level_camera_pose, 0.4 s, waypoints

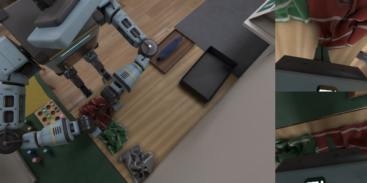R -249 990 100, 0 100 -1, -70 1 71, 32. L -143 969 245, -2 100 0, -67 -1 74, 2. Base. Camera 1004, 0 94 33, 100 0 0
R438747275500600499430501571032 L464742311498600500433499574002 B500500500

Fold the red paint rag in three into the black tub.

R438748275500600499430501571029 L464742311498600500433499574000
